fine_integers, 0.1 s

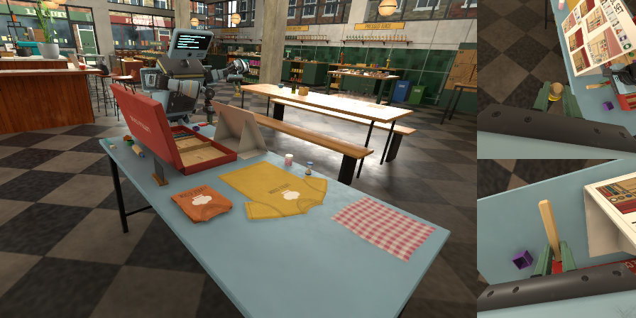R 545 -32 83, 2 0 -100, 100 1 2, 17. L 514 238 290, 64 -22 -74, -33 -94 0, 25. Base. Camera 2016 -976 588, -70 58 -41, 63 78 4
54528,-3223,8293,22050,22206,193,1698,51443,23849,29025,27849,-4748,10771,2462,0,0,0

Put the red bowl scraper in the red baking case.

52931,-6778,9455,22078,22214,151,13,51441,23808,29025,27858,-4750,10770,1100,17,-9,0
